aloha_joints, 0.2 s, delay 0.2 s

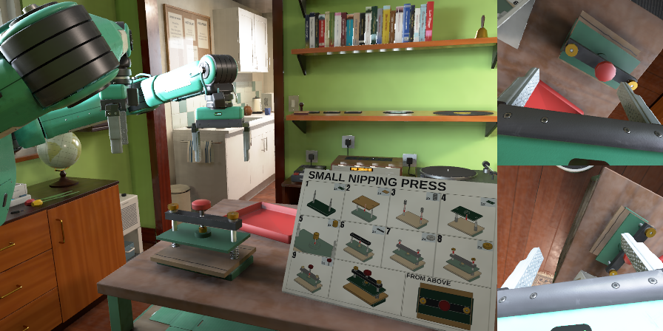R joints 114 25 -83 113 -63 97 -89, 423 -36 364, 0 0 -100, 0 100 0, 110. L joints 103 19 -87 78 -80 99 -49, 651 56 303, 0 0 -100, -95 32 0, 110. Torso joints 684. Base. Camera 525 -910 483, 19 96 -21, 98 -20 -3
[1.794, 0.333, -1.521, 1.360, -1.395, 1.730, -0.849, 1.00, 1.995, 0.437, -1.441, 1.972, -1.094, 1.694, -1.552, 1.00, 0.684, 0.000, 0.000, 0.000]

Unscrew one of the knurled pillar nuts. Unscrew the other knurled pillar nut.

[1.794, 0.337, -1.520, 1.364, -1.395, 1.730, -0.849, 1.00, 1.996, 0.433, -1.441, 1.970, -1.094, 1.694, -1.550, 1.00, 0.684, -0.001, 0.051, -0.077]
